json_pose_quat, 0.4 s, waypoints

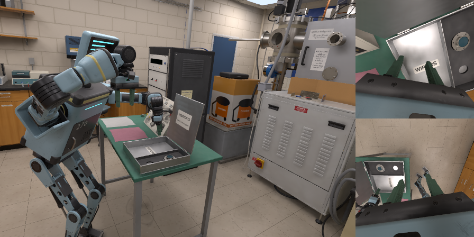R 467 -234 404, 0 0 -100, -56 -83 0, 56. L 522 190 122, 16 3 -99, 15 -99 0, 57. Base. Camera 846 -1036 625, -16 94 -30, 98 19 8
{"right": {"position": [0.467, -0.234, 0.404], "rotation": [0.002, -0.956, 0.293, -0.001], "gripper": 0.056}, "left": {"position": [0.522, 0.190, 0.122], "rotation": [0.008, -0.994, -0.072, -0.081], "gripper": 0.057}, "base": [0.000, 0.000, 0.000]}

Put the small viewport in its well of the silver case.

{"left": {"position": [0.444, 0.313, 0.124], "rotation": [0.012, -0.985, -0.160, -0.068]}}
